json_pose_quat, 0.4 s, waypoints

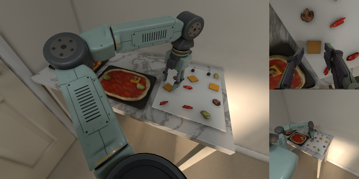R 670 -54 52, 0 1 -100, -60 -80 0, 54. Base. Head 13 47. Camera 234 18 437, 66 15 -73, 23 -97 0
{"arm": {"position": [0.670, -0.054, 0.052], "rotation": [0.002, -0.949, 0.315, 0.002], "gripper": 0.054}, "base": [0.000, 0.000, 0.000], "head": [0.228, 0.822]}

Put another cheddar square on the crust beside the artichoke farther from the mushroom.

{"arm": {"position": [0.669, -0.054, 0.029], "rotation": [0.001, -0.949, 0.316, 0.000]}}
